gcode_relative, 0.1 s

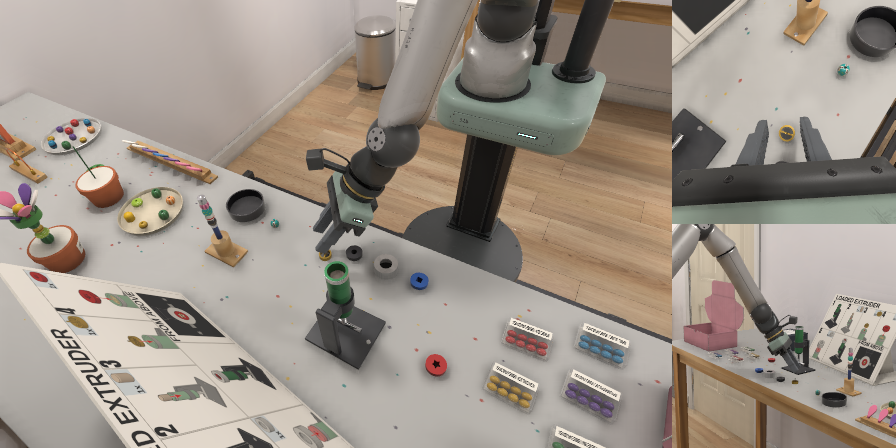R 587 -119 60, 36 -43 -83, -77 -63 0, 36. Camera 946 192 611, -53 -41 -74, -52 85 -9

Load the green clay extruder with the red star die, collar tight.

G91 G1 X-0.6 Y-0.9 Z-0.7
